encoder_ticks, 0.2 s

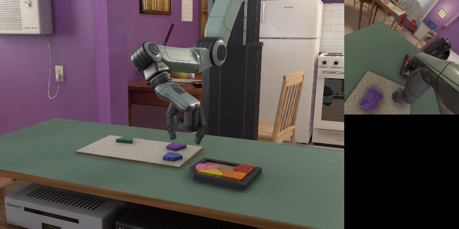R joints 38 26 72 38 -99 -90, 567 -224 70, 0 0 -100, 53 85 1, 42, tips 20 14 149, 20 98 150, 8 52 89, -14 48 80. Torso joints 748. Base. Camera 1691 -251 389, -98 -1 -22, -1 100 0
2479,2341,2862,2477,919,1024,42,20,14,149,20,98,150,8,52,89,-14,48,80,748,0,0,2048

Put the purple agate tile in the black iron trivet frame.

2523,2300,2926,2477,884,1019,42,20,14,149,20,98,150,8,52,89,-14,48,79,748,0,0,2048
